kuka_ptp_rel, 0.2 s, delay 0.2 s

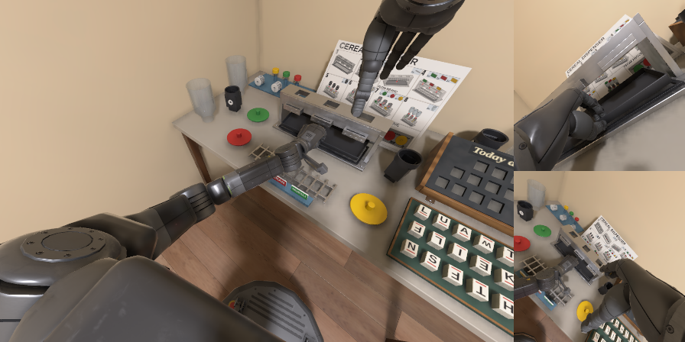R joints 124 16 -79 99 -96 100 -98, 437 13 383, 0 0 -100, 100 0 0, 96, tips 15 -12 123, 21 106 124, 4 106 125, -13 107 122, -28 104 102. L joints 43 17 -46 79 -17 -30 55, 685 69 35, 65 -14 -75, -73 19 -66, 0, tips 15 -40 124, 24 -54 126, 7 -55 125, -10 -42 56, -22 -41 51. Torso joints 244. Base. Head 26 48. Camera 106 35 545, 54 29 -79, 43 -90 -4

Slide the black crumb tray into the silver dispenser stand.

L: PTP_REL {A1 0.02, A2 0.03, A3 0.01, A4 -0.04, A5 0.04, A6 0.06, A7 -0.01}
L: SET_thumb({thumb_x 1.0, thumb_y 0.9, thumb_z 0.0})
L: SET_middle({middle_x -0.9, middle_y 1.0, middle_z -0.8})
L: SET_ring({ring_x 0.1, ring_y -0.8, ring_z -0.9})
L: SET_little({little_x -0.8, little_y -1.8, little_z -0.4})
